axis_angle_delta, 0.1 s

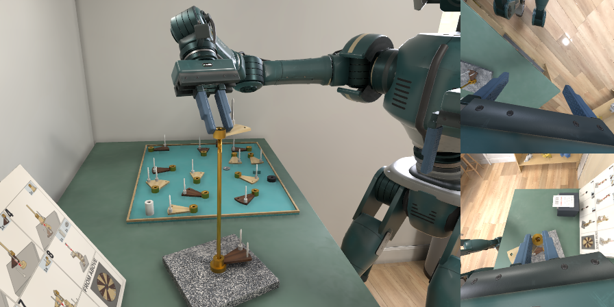R 587 -155 327, 15 65 -74, 97 -22 0, 21. L 379 174 292, 0 0 -100, 0 100 0, 110. Base. Camera 936 307 504, -59 -72 -37, -78 62 2

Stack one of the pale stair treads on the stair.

right position: 0.0 0.0 -0.6; gripper: 0.0
left position: 0.0 0.0 0.0
base: 0.0 0.0 0.0
